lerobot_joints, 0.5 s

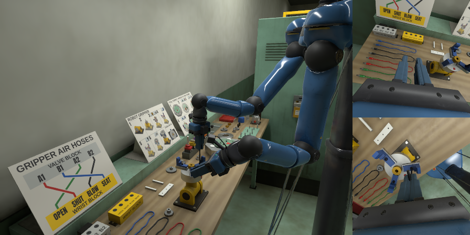R joints -38 39 68 0 -107 -101, 531 137 1074, 0 0 -100, -66 -75 0, 4. L joints 45 -2 116 43 -79 130, 493 419 1099, 81 -14 -57, -17 -98 0, 20. Torso joints 832. Base. Camera 347 1181 1542, 26 -92 -29, -96 -27 -3
{"right_j1.pos": -38.0, "right_j2.pos": 39.3, "right_j3.pos": 67.8, "right_j4.pos": 0.0, "right_j5.pos": -107.1, "right_j6.pos": -100.8, "right_grip.pos": 5, "left_j1.pos": 45.3, "left_j2.pos": -1.8, "left_j3.pos": 115.8, "left_j4.pos": 43.4, "left_j5.pos": -78.8, "left_j6.pos": 130.1, "left_grip.pos": 21, "t1.pos": 832.0, "forward.pos": 0.0, "left.pos": 0.0, "turn_left.pos": 0.0}

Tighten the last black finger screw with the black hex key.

{"right_j1.pos": -38.1, "right_j2.pos": 39.2, "right_j3.pos": 67.3, "right_j4.pos": -0.1, "right_j5.pos": -106.2, "right_j6.pos": -137.3, "right_grip.pos": 0, "left_j1.pos": 45.3, "left_j2.pos": -1.8, "left_j3.pos": 115.8, "left_j4.pos": 43.4, "left_j5.pos": -78.8, "left_j6.pos": 130.1, "left_grip.pos": 21, "t1.pos": 832.0, "forward.pos": 0.0, "left.pos": -0.1, "turn_left.pos": 0.0}
